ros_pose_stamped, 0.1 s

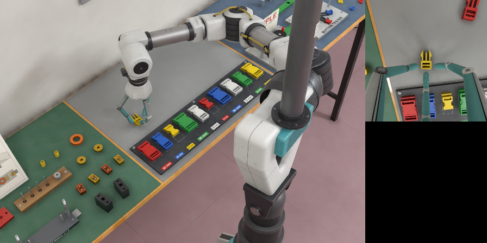R 529 -51 29, 7 -2 -100, -70 -71 -3, 30, tips 0 -29 200, 25 14 200, -6 3 200. Camera -310 765 1362, 41 -51 -76, -79 -61 -1
pose: {position: {x: 0.5285, y: -0.0514, z: 0.0290}, orientation: {x: -0.925, y: 0.379, z: -0.036, w: 0.004}}
gripper: {position: 0.0302}
thumb: {thumb_x: 0.0000, thumb_y: -0.0289, thumb_z: 0.1997}
index: {index_x: 0.0252, index_y: 0.0145, index_z: 0.1997}
middle: {middle_x: -0.0058, middle_y: 0.0033, middle_z: 0.1995}

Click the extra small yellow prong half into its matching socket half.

pose: {position: {x: 0.5284, y: -0.0520, z: 0.0173}, orientation: {x: -0.925, y: 0.379, z: -0.035, w: 0.004}}
gripper: {position: 0.0303}
index: {index_x: 0.0254, index_y: 0.0145, index_z: 0.1997}
middle: {middle_x: -0.0060, middle_y: 0.0033, middle_z: 0.1993}
